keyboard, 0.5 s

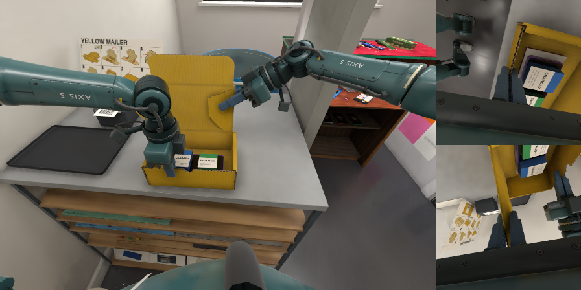R 16 273 455, -82 58 4, -5 0 -100, 8. L -118 380 312, 0 100 0, 6 0 100, 3. Base. Head 6 43. Camera 1299, 0 68 73, 100 0 0

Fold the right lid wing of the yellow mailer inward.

R> s1 x7 L> a3 r18 w2 l2 z40
